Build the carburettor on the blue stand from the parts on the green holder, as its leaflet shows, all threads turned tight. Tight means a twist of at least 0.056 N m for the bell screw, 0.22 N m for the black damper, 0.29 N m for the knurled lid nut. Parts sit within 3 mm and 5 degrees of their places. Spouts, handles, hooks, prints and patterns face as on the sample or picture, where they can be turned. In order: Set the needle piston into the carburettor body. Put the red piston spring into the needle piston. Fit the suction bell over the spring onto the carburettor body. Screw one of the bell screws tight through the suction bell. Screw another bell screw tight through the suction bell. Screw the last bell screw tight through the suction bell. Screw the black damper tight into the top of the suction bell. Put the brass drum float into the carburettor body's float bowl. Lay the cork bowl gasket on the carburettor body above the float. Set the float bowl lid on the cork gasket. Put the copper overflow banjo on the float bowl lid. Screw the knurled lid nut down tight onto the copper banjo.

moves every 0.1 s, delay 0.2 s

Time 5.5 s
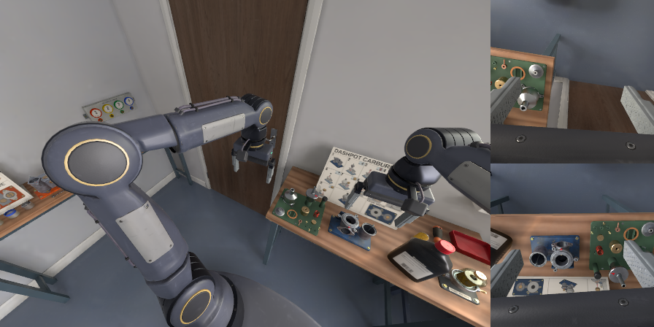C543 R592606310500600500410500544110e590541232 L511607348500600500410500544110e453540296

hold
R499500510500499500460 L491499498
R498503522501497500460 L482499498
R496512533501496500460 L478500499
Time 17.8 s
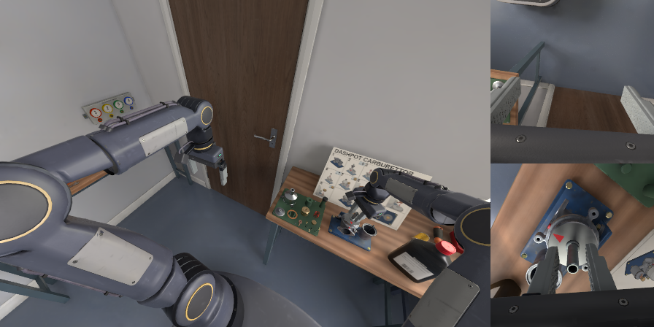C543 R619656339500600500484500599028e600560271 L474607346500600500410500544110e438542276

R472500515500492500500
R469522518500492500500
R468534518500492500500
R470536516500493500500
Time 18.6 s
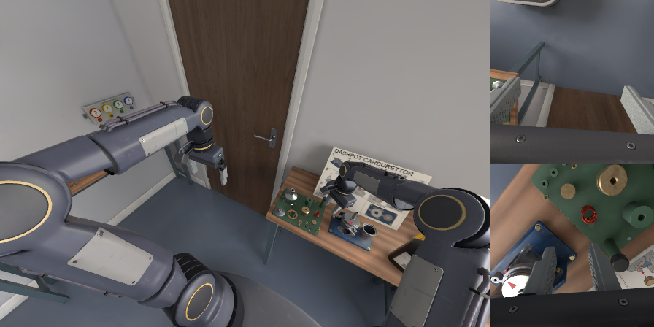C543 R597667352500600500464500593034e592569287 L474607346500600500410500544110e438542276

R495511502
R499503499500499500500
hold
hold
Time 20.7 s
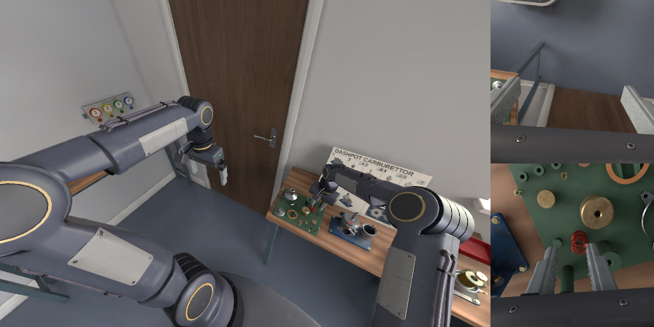C543 R590674360500600500424500565030e593576292 L474607346500600500410500544110e438542276

R499502502500491500500
hold
hold
R500503499e504504500
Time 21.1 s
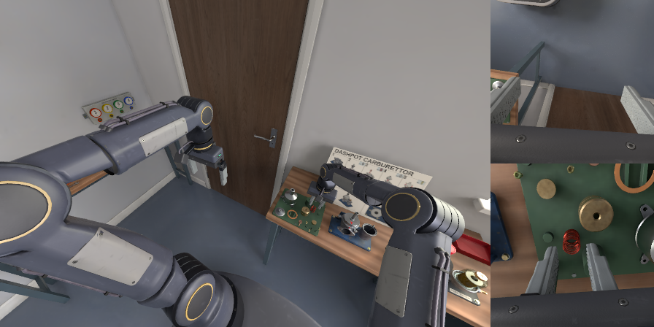C543 R590676362500600500414500551030e593579294 L474607346500600500410500544110e438542276

R500508498
R501512498
R501513499
R500512499
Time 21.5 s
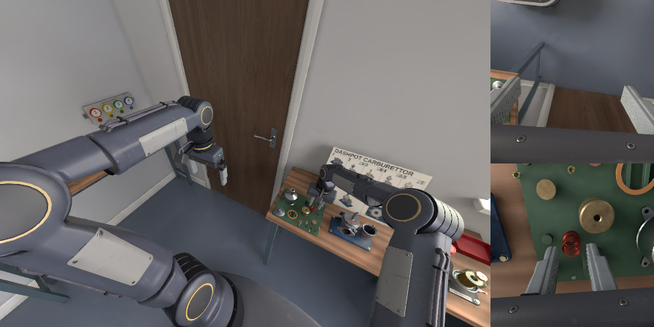C543 R590678362500600500414500551030e594581294 L474607346500600500410500544110e438542276

R500509499
R500504499
R500501499
hold
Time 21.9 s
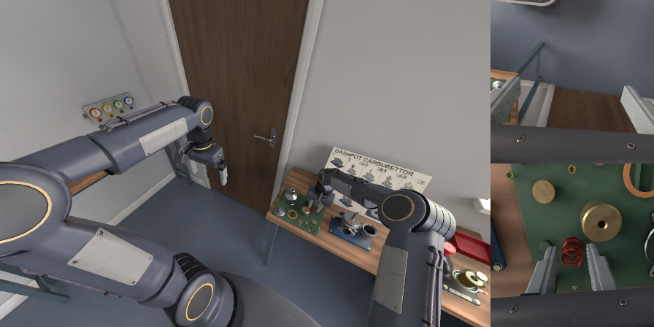C543 R590683362500600500414500551030e594583296 L474607346500600500410500544110e438542276

R500499499500500500489
hold
hold
hold
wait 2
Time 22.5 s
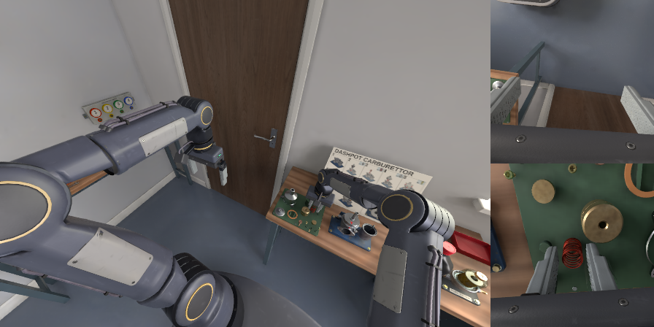C543 R590683362500600500414500551021e594583296 L474607346500600500410500544110e438542276

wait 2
R500494499
R501486498
R506471494
R513459488
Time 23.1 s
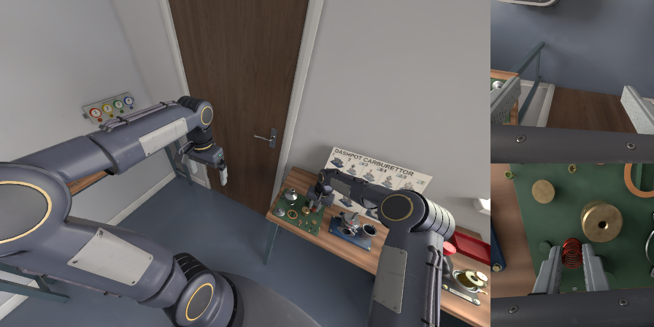C543 R590682362500600500414500551021e594581295 L474607346500600500410500544110e438542276

R521455482
R527457478
R530461476500500500500
R532463474
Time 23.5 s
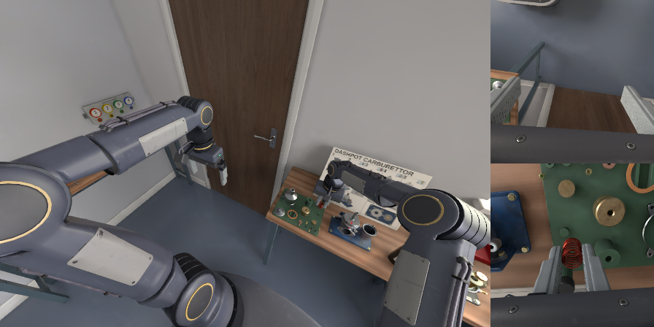C543 R597665357500600500414500551021e598570284 L474607346500600500410500544110e438542276

R534464472
R533468473
R529482476
R524495481
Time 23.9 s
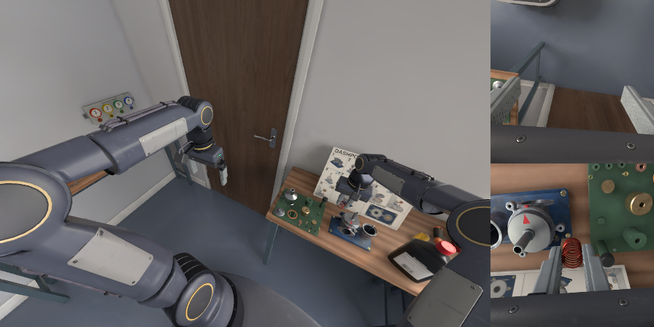C543 R611649345500600501414500551021e603561271 L474607346500600500410500544110e438542276

R514502489
R505503496
hold
hold
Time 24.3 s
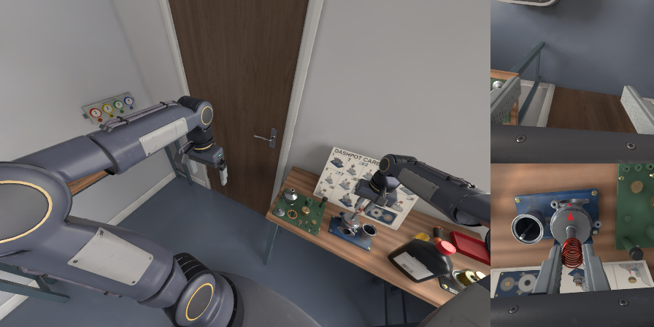C543 R619647339500600500414500551021e605560267 L474607346500600500410500544110e438542277

hold
hold
R499500499
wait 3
R499501499
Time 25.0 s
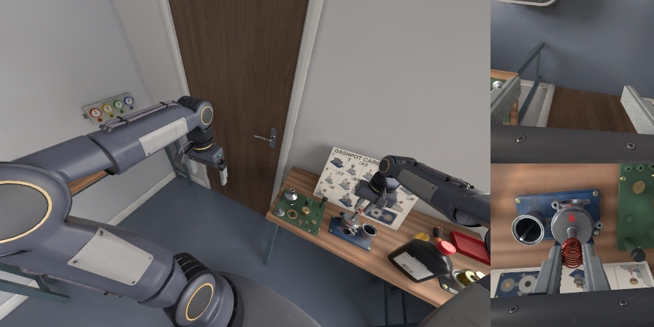C543 R619647339500600500414500551021e605560267 L474607346500600500410500544110e438542276

R499505499
R500517499
R501528499
R500529499
R499523499e507510506
